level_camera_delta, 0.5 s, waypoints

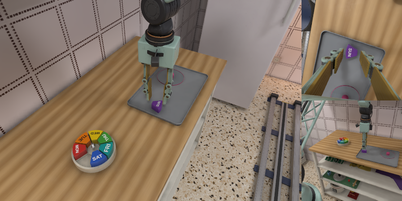R 31 534 587, 0 100 0, -95 0 32, 54. Camera 611, 1 69 72, 100 -1 0

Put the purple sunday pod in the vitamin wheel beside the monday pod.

R500523500500501500460
